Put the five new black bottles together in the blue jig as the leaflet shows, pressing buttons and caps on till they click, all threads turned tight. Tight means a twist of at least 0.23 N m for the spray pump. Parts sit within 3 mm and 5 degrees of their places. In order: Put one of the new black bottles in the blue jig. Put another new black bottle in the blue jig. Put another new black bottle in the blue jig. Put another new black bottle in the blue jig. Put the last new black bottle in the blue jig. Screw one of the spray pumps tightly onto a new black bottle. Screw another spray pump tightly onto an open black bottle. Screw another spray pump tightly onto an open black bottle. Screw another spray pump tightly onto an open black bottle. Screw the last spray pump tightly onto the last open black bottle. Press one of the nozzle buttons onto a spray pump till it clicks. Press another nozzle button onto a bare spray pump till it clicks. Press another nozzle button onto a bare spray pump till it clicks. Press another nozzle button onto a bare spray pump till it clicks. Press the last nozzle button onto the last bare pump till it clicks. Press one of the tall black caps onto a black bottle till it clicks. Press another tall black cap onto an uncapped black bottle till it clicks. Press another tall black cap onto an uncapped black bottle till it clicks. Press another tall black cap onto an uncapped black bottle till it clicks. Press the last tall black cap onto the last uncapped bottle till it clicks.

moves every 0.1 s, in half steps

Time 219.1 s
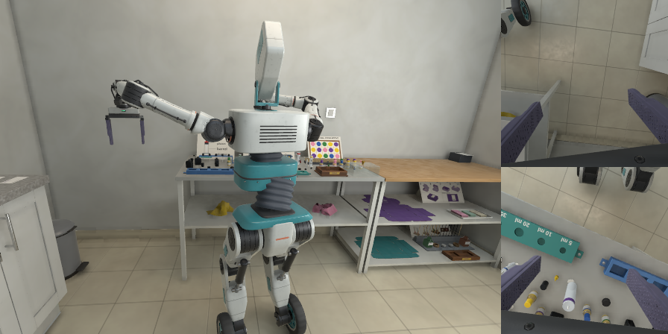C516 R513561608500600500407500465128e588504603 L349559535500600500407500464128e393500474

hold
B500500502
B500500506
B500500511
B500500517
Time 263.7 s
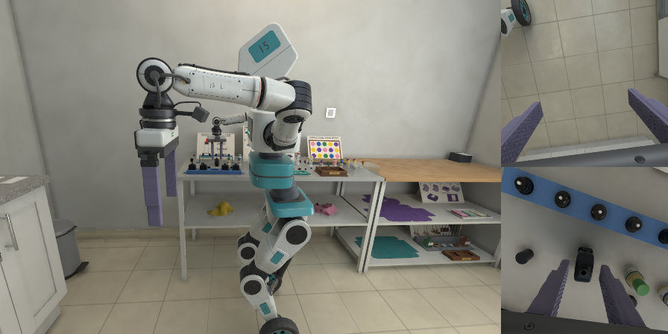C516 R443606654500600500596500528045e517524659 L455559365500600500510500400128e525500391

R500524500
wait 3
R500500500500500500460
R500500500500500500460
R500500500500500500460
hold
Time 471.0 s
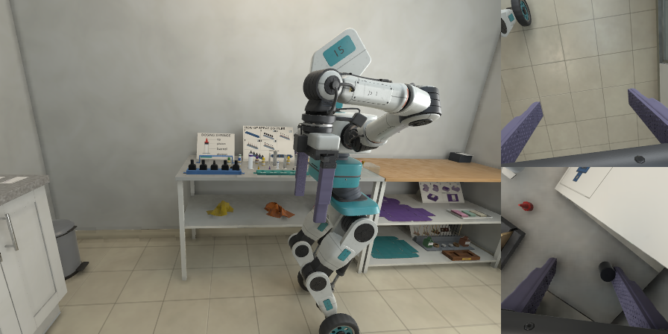C516 R609616729500600500442500582072e636538659 L536559373500600500510500400128e606499400

R500500500500500500460
R500500500500500500460
R500500500500500500460
R500500500500500500460
hold
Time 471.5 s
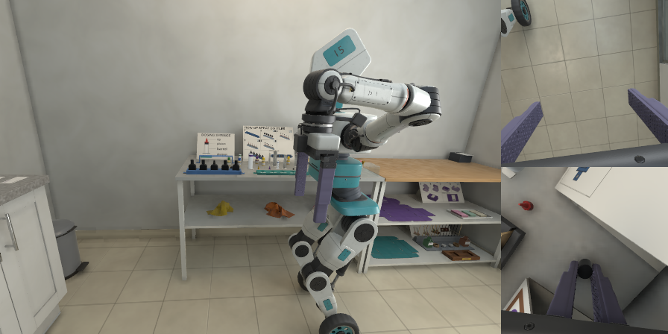C516 R609616729500600500442500582019e636538659 L536559373500600500510500400128e606499400

hold
hold
R500486500
R500458500
R501430498
R501408498
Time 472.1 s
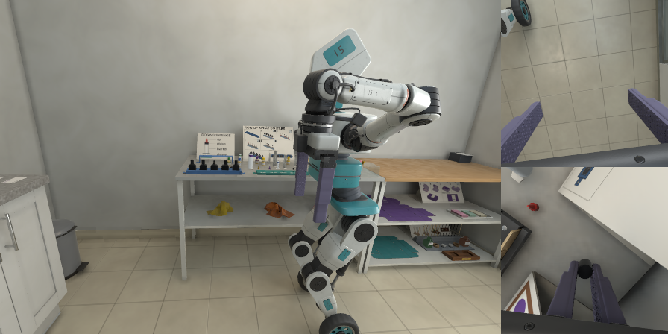C516 R609607729500600501442499582019e637534659 L536559373500600500510500400128e606499400

R498396499e501460498
R498394499e494462501
R498394496e492456501
R495392497e487458505
R495392497e482454504
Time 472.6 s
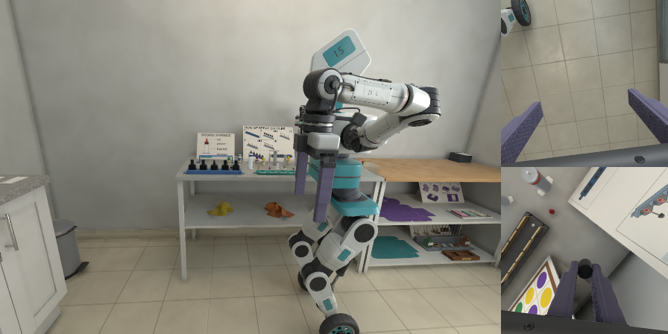C516 R608577728500600501442499582019e636522659 L536559373500600500510500400128e606499400

R495396494e479444502
R488406489e479432495
R482426484e485436490
R467454471e499460487
R447480454
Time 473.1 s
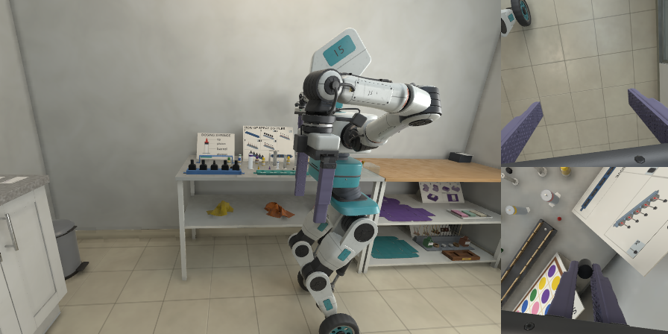C516 R603555724500600501442500582019e632507657 L536559373500600500510500400128e606499400

R430496440
R422500434
R419500432
R417502431
R417502431
